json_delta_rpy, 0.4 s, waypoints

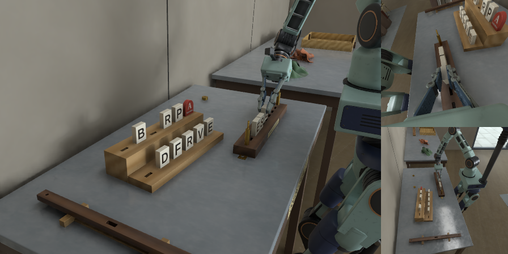R 328 -103 894, 0 74 -67, 100 0 0, 15. Base. Camera 84 958 1292, 40 -82 -41, -89 -45 1

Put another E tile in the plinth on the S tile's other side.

{"arm": {"position": {"x": 1.3, "y": 4.2, "z": -7.0}, "rotation": {"roll": -0.3, "pitch": 0.6, "yaw": -0.5}, "grip": 0.00}}
